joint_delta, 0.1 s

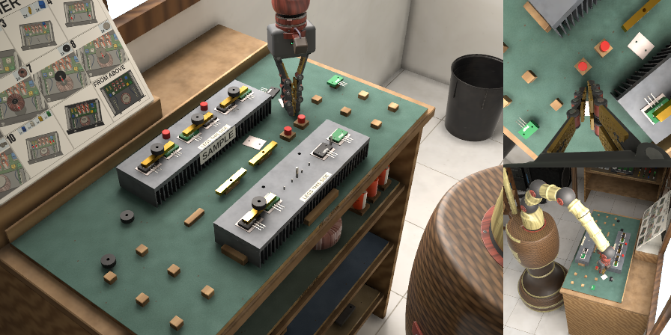R joints 74 34 33 70 5 52 16, 216 -589 34, 2 17 -99, 100 -6 1, 4. Torso joints 218. Base. Camera 616 502 890, -20 -72 -67, -96 28 -2

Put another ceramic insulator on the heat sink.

R505512494487514502566503 B500500500
